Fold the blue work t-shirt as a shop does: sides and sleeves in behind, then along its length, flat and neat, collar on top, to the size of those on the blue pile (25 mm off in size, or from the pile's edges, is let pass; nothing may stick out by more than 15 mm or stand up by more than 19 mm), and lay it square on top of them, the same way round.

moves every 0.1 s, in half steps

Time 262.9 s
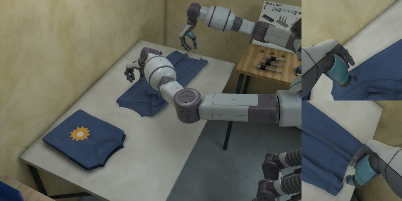C541 R570772699543586471429551548033t521531653i530585654m506585655e672726664 L479773611500600500581500441033t521469654i530415655m506416655e540713486

R497442500508500512500e528480513 L497448500
R500448500507500511500 L497450500
R500460500504500508500 L500462500
R502472501503502505500 L500474500
R500484500 L500486500
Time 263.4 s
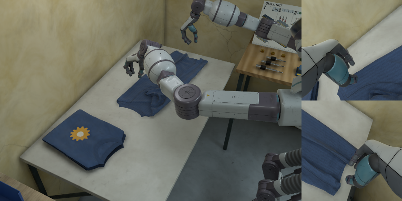C541 R570761699535591476425542551033t521531653i530585654m506585655e677722666 L479762611500600499581500442033t521469654i530415655m506416655e538707486

hold
hold
hold
L505504497500502500500m500499500
L512510495500506500500t500504500i500496500m500496500
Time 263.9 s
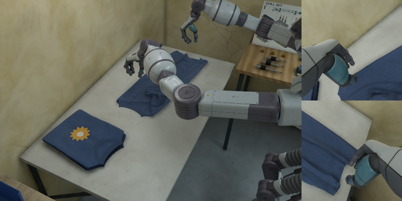C541 R570760699535591476425542551033t521531653i530585654m506585655e677722666 L480762611500600499581500441033t521469654i530415655m506415655e538707486

L522518490500510500500t500506500i500494500m500494500
L527522486500512500500
L534528484501516498500
L535534483501518498500e496516465
L535542483500518500500
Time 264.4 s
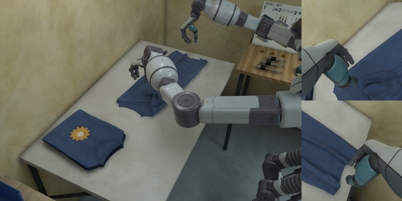C541 R570760699535591476425542551033t521531653i530585654m506585655e677722666 L487769607500600500572500431045t521475654i530409655m506410655e537711478

L531542485500518500500
L526546488498518499500
L522546490500518497500
L519548490
L516548490500504500500
